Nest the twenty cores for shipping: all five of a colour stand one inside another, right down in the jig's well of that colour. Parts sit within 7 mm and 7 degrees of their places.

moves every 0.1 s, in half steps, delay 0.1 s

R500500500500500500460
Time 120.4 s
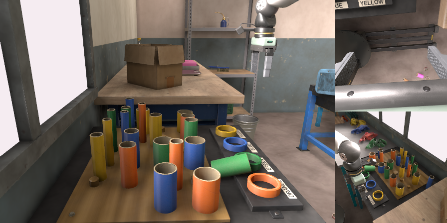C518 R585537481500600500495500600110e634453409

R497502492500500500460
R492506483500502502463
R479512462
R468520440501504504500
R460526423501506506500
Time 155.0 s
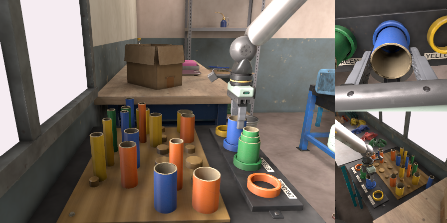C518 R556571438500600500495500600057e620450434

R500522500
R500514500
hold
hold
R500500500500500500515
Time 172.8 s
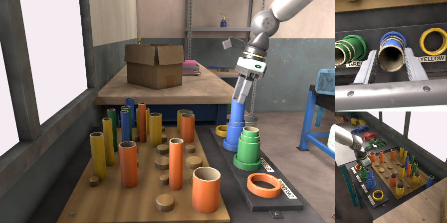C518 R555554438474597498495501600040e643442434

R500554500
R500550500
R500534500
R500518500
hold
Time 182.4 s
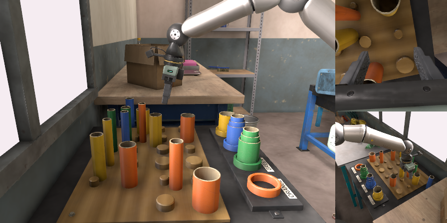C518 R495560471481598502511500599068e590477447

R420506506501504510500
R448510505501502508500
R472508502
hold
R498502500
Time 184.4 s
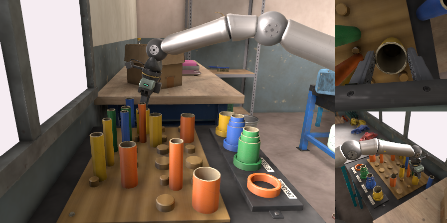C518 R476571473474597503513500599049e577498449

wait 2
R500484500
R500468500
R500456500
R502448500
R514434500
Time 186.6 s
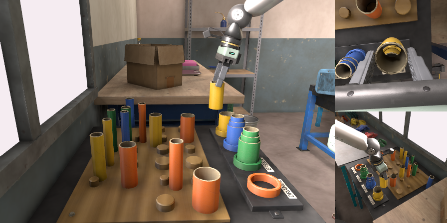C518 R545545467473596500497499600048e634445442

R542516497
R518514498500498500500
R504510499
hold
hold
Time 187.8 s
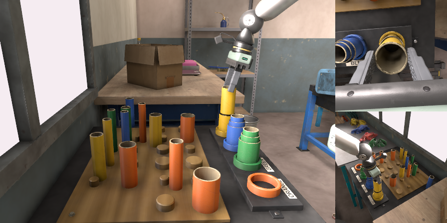C518 R553550467474597499495499600048e639443441

R500532500
R500546500
R500558500
R500564500
R500560502
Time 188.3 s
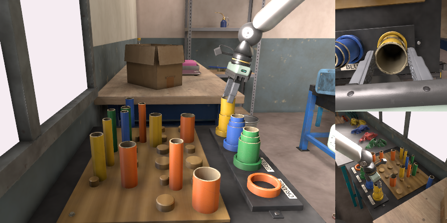C518 R553561466475597499495500600048e633446443

R502540500
R500518500
R500506500
hold
hold
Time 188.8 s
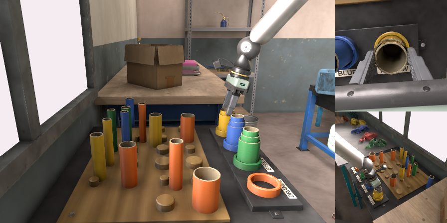C518 R553570467474597499495499600049e627448446

R500500500498500500515
hold
R500500500
hold
R500494500
R500484500
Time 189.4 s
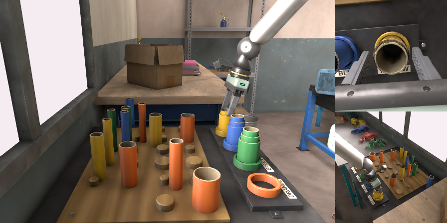C518 R553570466474597498495500600064e627448446

R494472497
R481462494502500498500
R458462487501500496496
R432470476499500494500
R418480470499500492500
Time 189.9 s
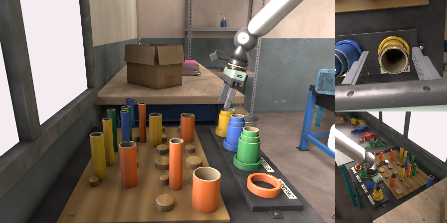C518 R549562465476597499495500600060e629447443

R411486469501500492500
R409488467501500492500e431536481
R409492467501500492500
R409494467501500492500
R409496469501500492500
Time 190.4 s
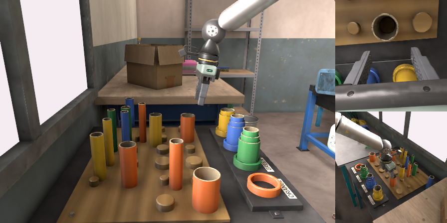C518 R524558456484599499495500600060e611456439

R409496469501500492500
R407498468499500494500
R412500471499500494500
R420502472501500494500
R439506478501500496500
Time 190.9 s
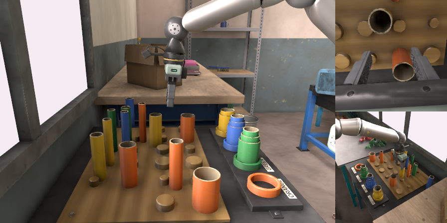C518 R499557448492600499495500600060e590475437

R462508489500500498500
R481506496
hold
R498500498
hold
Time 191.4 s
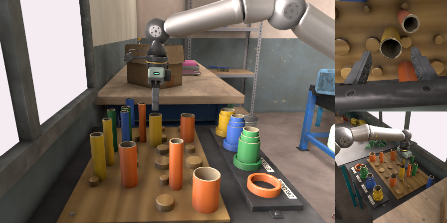C518 R490559445495600500495500600060e582487436

R500500500
R500506500
R500516500
R500528500
R500536500
R500536500
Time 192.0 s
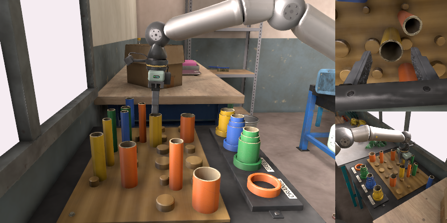C518 R490562444495600500495500600060e581487436

R500526500
R500514500
hold
R500502500
R500500500500500500479
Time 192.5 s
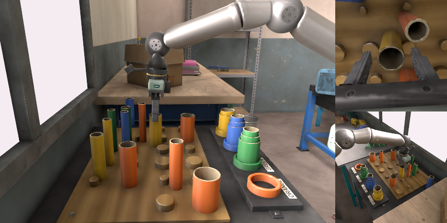C518 R490568444495600500495500600060e580489436

hold
hold
R500500500500500500497
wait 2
R500486500
R500470500
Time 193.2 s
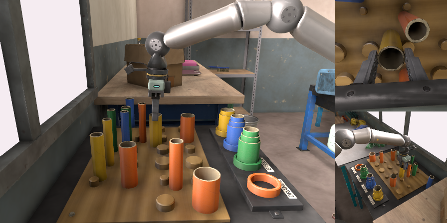C518 R490568444495600500495500600040e580489436

R500454500
R502444500
R510430503
R523420509
R545424518
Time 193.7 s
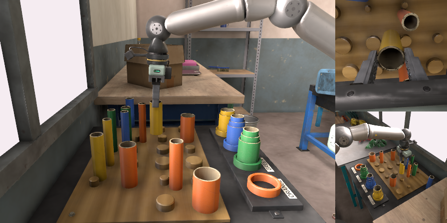C518 R490557444495600500495500600040e583484436

R568434526
R584450529
R593466532
R597480534
R599490534
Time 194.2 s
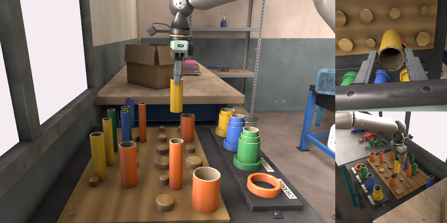C518 R510539451494600500495500600040e601464438

R599496536
R599498536
R599500534
R597502532
R587506531
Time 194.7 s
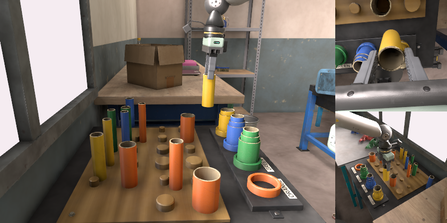C518 R538537461494600500495500600040e624449439

R572512525
R544516514
R517516506
R504510501
hold
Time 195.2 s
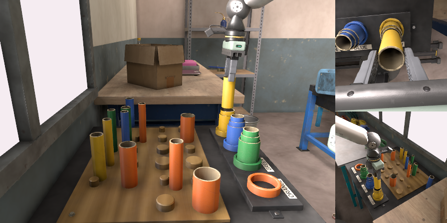C518 R554541466494600500495500600040e635445439

hold
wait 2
R500502500
R500506500
R500512500
R500516500
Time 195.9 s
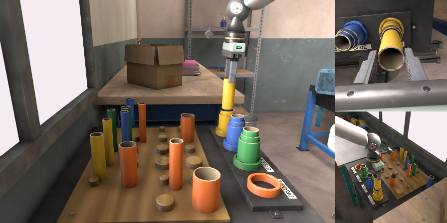C518 R554542467495600500495500600040e634445440

R500522500
R500530500
R500542500
R500550500
R500554500
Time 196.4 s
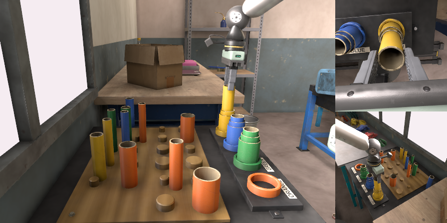C518 R554550467495600500495500600040e631446440

R500554500
R500552500
R500550500
R502536500
R500516502
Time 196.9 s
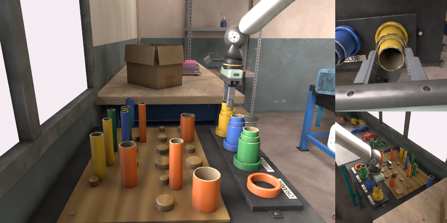C518 R554564466495600500495500600040e623450442

R500506500
R500502500
hold
hold
R500500500500500500515
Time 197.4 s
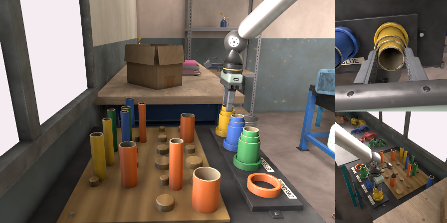C518 R554567467495600500495500600040e622450442

hold
hold
hold
R500494500
R500482500
R493472493
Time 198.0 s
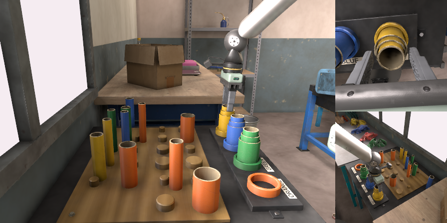C518 R554566467495600500495500600055e622450442

R478466483501500504500
R456466469501500508496
R435474452500500512500
R422482440498500514500
R417484436498500516500
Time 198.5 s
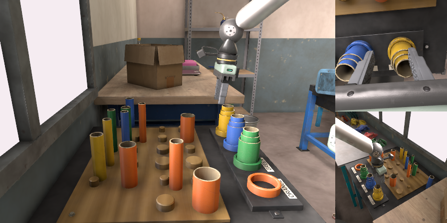C518 R542558458488599500495500600051e623449440

R415488438500500516500
R415490438500500516500
R413492437498500516500
R415492434498500516500
R415494436500500516500
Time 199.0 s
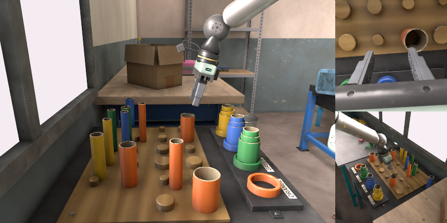C518 R519554441473596499496500600051e614454434

R415494436500500516500
R415496436498500516500
R415496436498500516500
R415494438500500516500
R415496438500500518500
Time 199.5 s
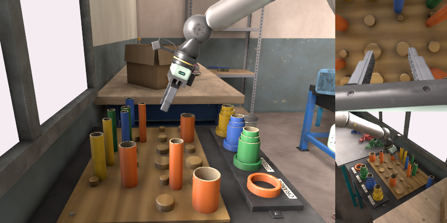C518 R497553424461592498496500600051e603462427

R415496436498500518500
R415496436498498516500
R415498436500498516500
R415500438500500516500
R420500440498500516500
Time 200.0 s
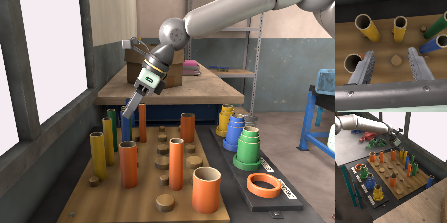C518 R473552407447585498495500600051e590476417

R427502447498500514500
R442504459500500512500
R462508473501500508500
R482506486501500506500
R494504497
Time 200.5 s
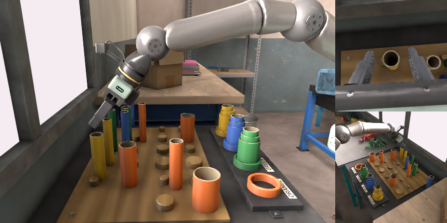C518 R456553393438578497495500600051e581494411

hold
hold
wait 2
R498498502
hold
hold
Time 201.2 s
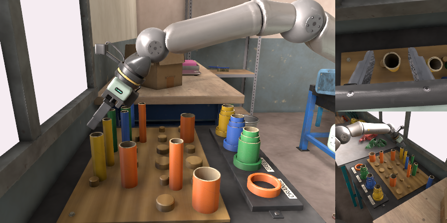C518 R455553393437577497495500600051e580495410

hold
R500512500
R502524498
R502534498
R502536500
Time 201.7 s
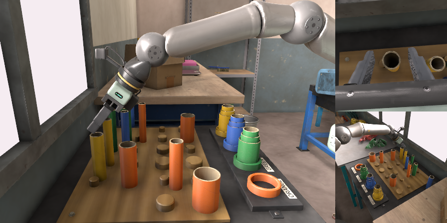C518 R455557393437577497495500600051e580495410

R500532500
R500522498
hold
R500504500
R502500500500500500479
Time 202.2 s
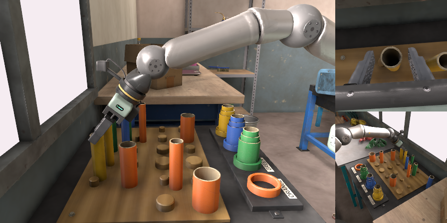C518 R455563393437577497495500600051e579497409

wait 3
R500500500500500500497
hold
hold
R500486500
R500470500
R500454502
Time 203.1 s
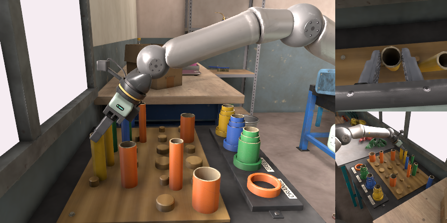C518 R455562393437578497495500600032e579497409

R505450505
R527452521500496500500
R554462541500492498500
R572468557498488500500
R580474558498488500500
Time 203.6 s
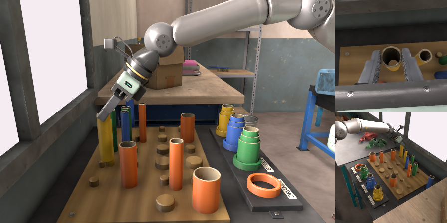C518 R460551396437578496493500600032e586484414

R582476560500488500500
R582478560502486498500
R581480562500486498500
R581478562500488498500
R581480562500488498500
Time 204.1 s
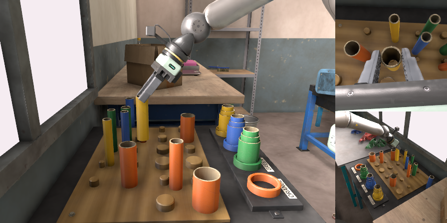C518 R482544413438577488481500598032e603462431

R582480560500488498500
R583480562500488500500
R583480562500486500500
R581480564500486498500
R581480564500486498500e570476529
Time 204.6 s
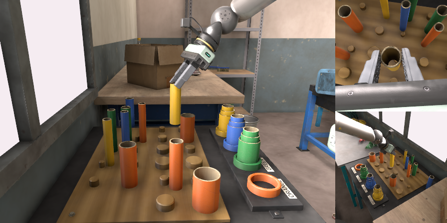C518 R507537431440577481468499595032e623450447

R581482562498486498500e571476515
R581482562498488500500e568480507
R581482564500488500500
R583484564500486498500
R583486562498486498500
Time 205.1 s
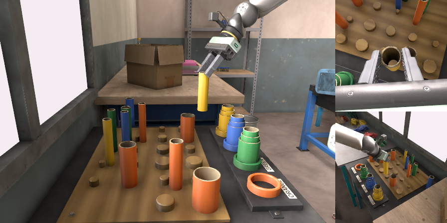C518 R530532449443577474457499590032e643444451

R581488562498486500500
R574494557500488500500
R560502547500490500500
R536510530
R514514514
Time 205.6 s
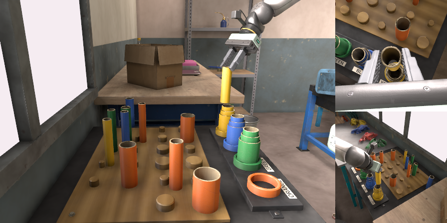C518 R551530464446577467447499585032e652442445

R504512503
hold
hold
hold
R500502500
R500506502
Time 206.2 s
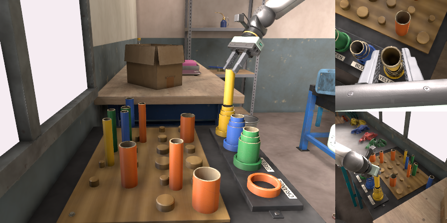C518 R553533466446577466446500584032e652442446

R500510502
R500514500
R500522500
R500532500
R500548500
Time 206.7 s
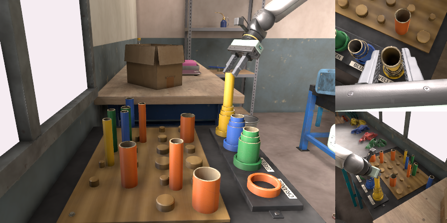C518 R553536466446577466446500584032e651442449

R500560498
R500564500
R500564500
R500564500
R500560500
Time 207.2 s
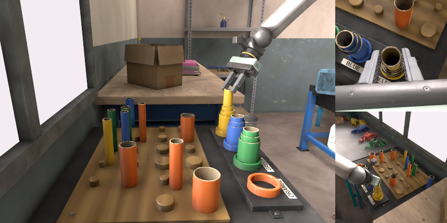C518 R553552466446577466446500584032e646446460

R500542500
R500520500
hold
hold
R500500500
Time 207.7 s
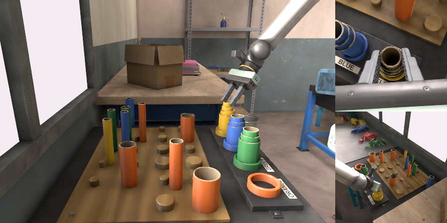C518 R553562466446577466446500584032e643449468

hold
hold
hold
R500500500500500500515
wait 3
R500494500
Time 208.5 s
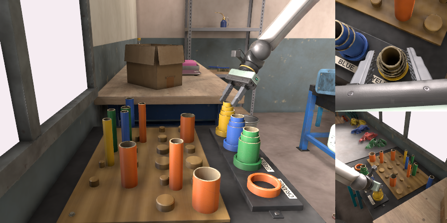C518 R553562466446577466446500584047e643449468

R500482500
R491470495
R476464487502502498500
R454466474502504498496
R430472459500506498500
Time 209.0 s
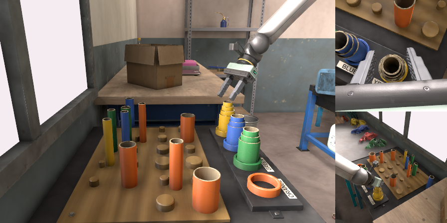C518 R549555464447578467447500585046e643447463

R415482450500508498500
R411488449502510498500
R410488447502510498500
R408490447502510498500
R408492447502510498500
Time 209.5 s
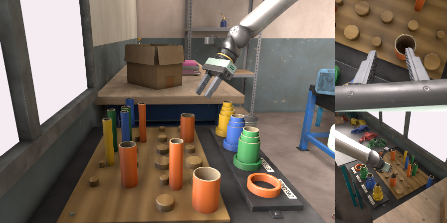C518 R526550450446580472454500589043e631449458

R408494447502510498500
R410496447500510498500
R410496447500510498500
R408496447502512498500
R408496447502510498500
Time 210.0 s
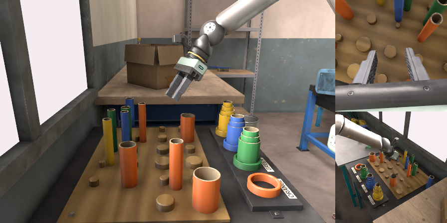C518 R500549436446581478463501593043e613456448

R410496447502510500500
R411498449502510500500
R410500447500510498500
R409500449500510498500
R413500451502510498500
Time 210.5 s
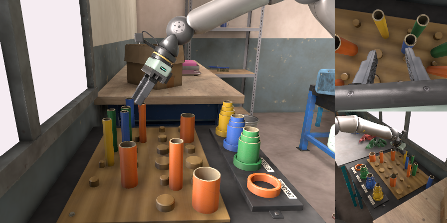C518 R475548421447583484472501596043e594470433

R419502452502508498500
R435506464500506500500
R459508477500504502500
R480504486500502502500
hold
